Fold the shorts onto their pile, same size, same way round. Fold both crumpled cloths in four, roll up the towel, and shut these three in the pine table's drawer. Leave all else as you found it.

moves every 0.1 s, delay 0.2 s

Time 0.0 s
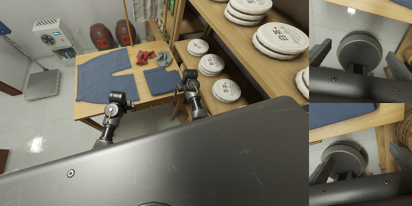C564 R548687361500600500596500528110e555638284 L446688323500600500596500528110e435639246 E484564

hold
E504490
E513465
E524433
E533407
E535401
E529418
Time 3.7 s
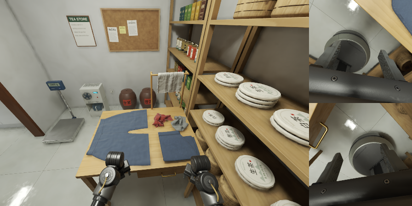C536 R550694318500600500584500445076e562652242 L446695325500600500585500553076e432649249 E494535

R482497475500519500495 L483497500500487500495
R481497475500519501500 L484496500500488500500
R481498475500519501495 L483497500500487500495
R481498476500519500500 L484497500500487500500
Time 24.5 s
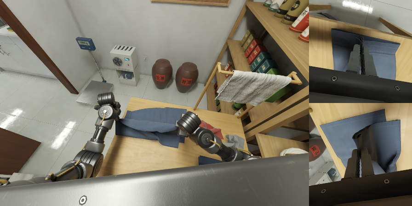C555 R535658319508594533479534408006e592636265 L432675341500600500523500597005e424637267 E494554

R501500504 L501500501
R503501508499500500500 L502500502
R506503514498500501500 L503501504
R508505519497500501500 L503501506
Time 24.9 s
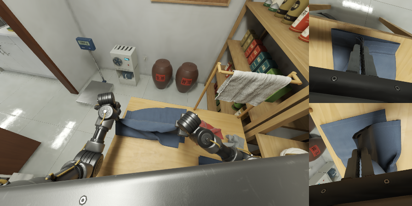C555 R536658320508594533479534408006e592637265 L432675341500600500523500597005e424637267 E494554

R511506525497500501500 L504503509
R512508529497500500500 L506504510
R513510531496500500500 L506505511
R512511530496500501500 L506505511
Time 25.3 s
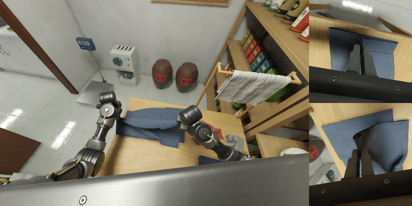C554 R539660328507596528479529407006e588638265 L433676344500600500523500597005e426636269 E494554

R511512529496500501500 L505506511
R511513528496501501500 L506507511
R511514528496501501500 L506508511
R511514528496500501500 L505508512
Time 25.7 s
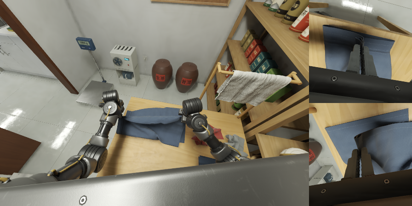C554 R544665340505597522478522405006e578640268 L436678349500600500523500597005e429634274 E494554

R510515528496500501500 L504508512
R509516527496500500500 L505509512
R508516526496501500500 L505509512
R508517525496500500500 L505509512
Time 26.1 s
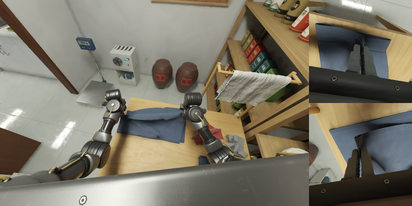C555 R547671350503599517478517404006e571640272 L438681353500600500523500597005e432633276 E494554

R507519524496500501500 L505510512
R507521523496500501500 L504512512
R507522522496500501500 L503513512
R507523522496500501500 L504514512
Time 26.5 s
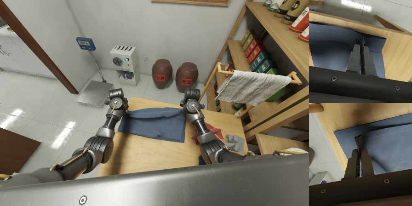C555 R550679360502599510477510403006e562637281 L440685358500600499523500597005e436629282 E494554

R506525522496500501500 L504515513
R507527521496500500500 L504517513
R505525518496500500500 L503515513
R505521514497500500500 L502513510
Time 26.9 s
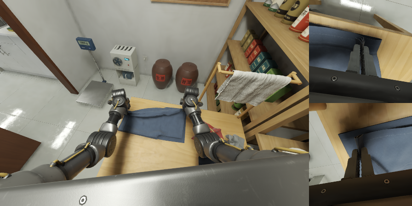C554 R552687367500600505477505403006e557634287 L441691362500600500523500597005e438627285 E494554

R503515510498501500500 L501509507
R503510507 L501506504
L500503502
hold
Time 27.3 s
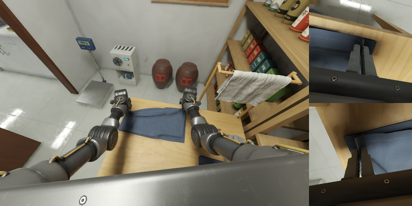C555 R553695372500600500477500403006e553628297 L443695366500600500523500597005e441622291 E494554

R502500501500500500500
hold
hold
R502499500
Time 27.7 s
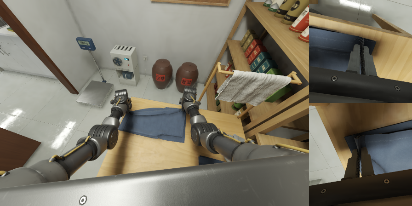C554 R553696373499600500477500403006e553628297 L443696366500600500523500597005e441621292 E494554

hold
R502497499
R502493498501500499500 L499498498
R501487495502500498500 L499495496
R500479491503500498500 L498491493
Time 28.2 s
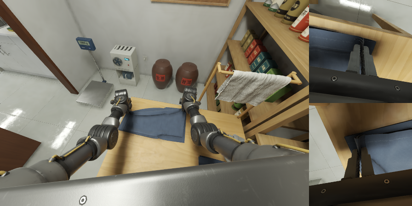C554 R553695373499600500477500403006e553628297 L443696366500600500523500597005e441621292 E494554

R499472486503501498500 L498488490
R498466482504501499500 L498486487
R497464479504501499500 L498485485
R496464477505500498500 L497484484
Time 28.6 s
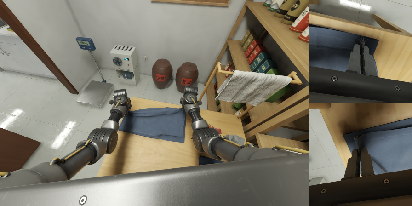C555 R552687369501600504477504403006e555631292 L442692363500600500523500597005e440624288 E494554

R495465476505500498500 L497485483
R495468474504500498500 L497486483
R495470472504500499500 L497487483
R494473471504500499500 L497488483
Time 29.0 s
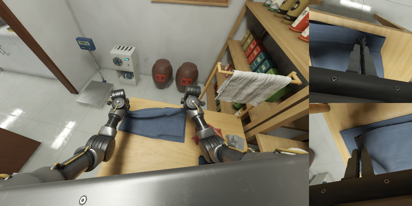C555 R551674361503599511477511403006e563636284 L441686358500600500523500597005e437629282 E494554

R494475470505500499500e523505481 L497489483
R494478470506500498500 L497490481
R493480468506500498500 L497490482
R493481467506500498500 L496491481
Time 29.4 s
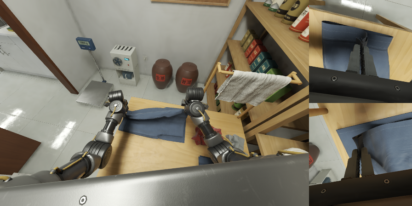C555 R549664351505598517477517404006e572638277 L440682351500600500523500597005e433633276 E494554

R493482465506500499500 L496491482
R493483464506500499500 L497492481
R492484462506500499500 L497492481
R491485460507500499500 L496493480
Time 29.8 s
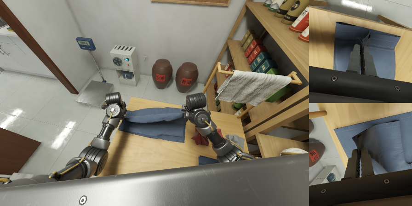C555 R546657338507596526478527406005e585638270 L439678344500600500523500597005e428636269 E494554

R492487462506500499500 L496494482
R493490468505499499500e523492496 L497495485
R493493473504499499500e530482515 L498496488
R493494476504499499500e539467539 L498497489
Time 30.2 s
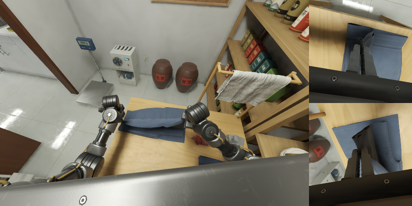C554 R543652326509594534478535409005e592636267 L438676337500600500523500597005e425638265 E494554

R495495475503500499500e539457554 L498498489
R496496473503500500500e529453560 L497497489
R497497473502500500500e516457555 L497498489
R498498477e506464546 L498498490
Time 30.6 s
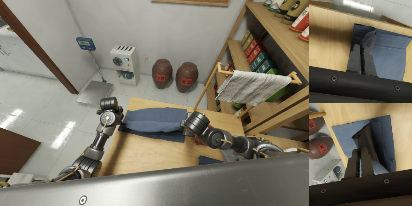C555 R540650316510591540480541411005e607622284 L437674332500600500523500597005e422640260 E494554

R500499484500501499500e500475531 L499499493
Re499487516
hold
hold
